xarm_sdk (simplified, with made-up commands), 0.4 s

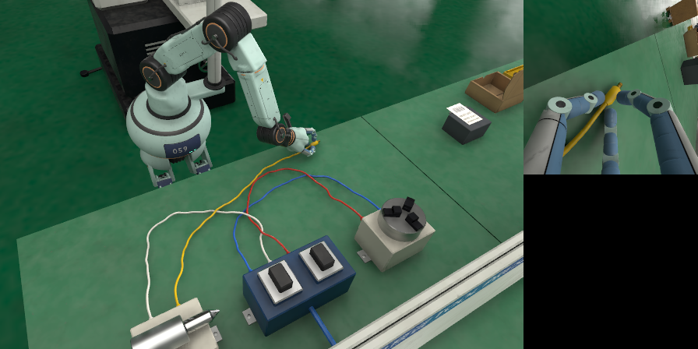R 316 412 23, -13 78 -61, 80 45 40, 19, tips 0 -18 146, 15 9 147, -15 9 147. Base. Camera 1093 -252 951, -58 34 -74, 48 88 3
arm.set_servo_cartesian([316.4, 412.3, 22.8, 147.2, -43.0, 142.9])
arm.set_gripper_position(116)
arm.move_thumb(0.0, -17.9, 146.3)
arm.move_index(15.3, 8.7, 146.7)
arm.move_middle(-15.4, 8.5, 146.7)
base.move(0.0, 0.0, 0.0)

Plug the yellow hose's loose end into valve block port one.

arm.set_servo_cartesian([316.1, 413.2, 16.1, 147.1, -43.0, 142.9])
arm.set_gripper_position(33)
arm.move_thumb(0.0, -11.2, 146.4)
arm.move_index(7.5, 4.7, 146.9)
arm.move_middle(-7.7, 4.4, 146.9)
base.move(0.2, 0.0, 0.0)
